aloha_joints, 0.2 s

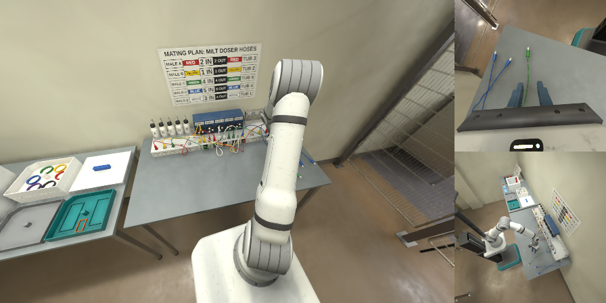R joints 28 34 106 -36 52 -25, 456 -326 145, -29 -37 -88, -43 87 -23, 28. Torso joints 566. Base. Head -17 47. Camera -1 126 747, 65 -20 -73, -29 -96 0
[0.485, 0.585, 1.851, -0.633, 0.905, -0.445, 0.26, 0.566, 0.000, 0.000, 0.000, -0.299, 0.821]

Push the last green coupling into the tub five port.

[0.533, 0.745, 1.731, -0.702, 1.112, -0.523, 0.26, 0.566, 0.000, 0.000, 0.000, -0.298, 0.818]
